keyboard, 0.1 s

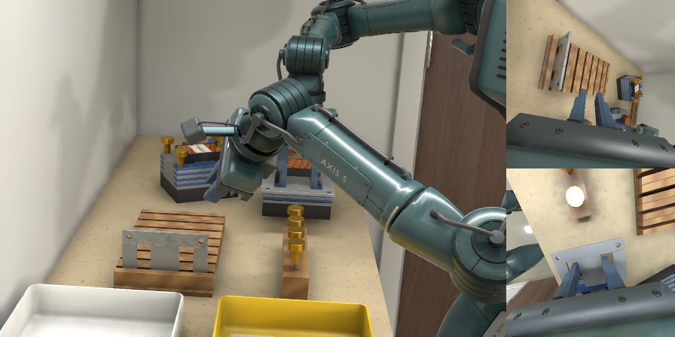R 97 461 1314, 0 100 -1, -100 0 5, 40. L -35 403 1107, -38 71 59, 7 -61 79, 17. Base. Camera 553, 2 32 95, 100 -5 0

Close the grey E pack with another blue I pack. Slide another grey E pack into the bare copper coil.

R> f4 w1 x12 L> a12 f7 s6 k7 q1 j1
